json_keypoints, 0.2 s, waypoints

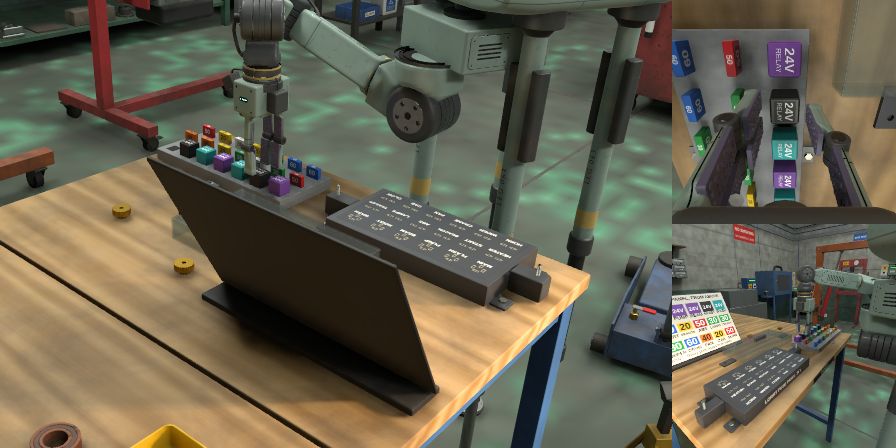R 569 6 930, 0 0 -100, 93 36 0, 39. Base. Camera 1104 1175 1487, -45 -76 -47, -87 49 5
{"arm": {"points": [568.7, 6.5, 1050.3, 541.1, -4.4, 930.3, 596.1, 17.1, 930.2]}, "base": [0.0, 0.0, 0.000]}

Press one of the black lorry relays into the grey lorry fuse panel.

{"arm": {"points": [569.6, 6.0, 1029.3, 541.9, -4.9, 909.3, 596.9, 16.6, 909.2]}, "base": [0.0, -0.1, 0.000]}
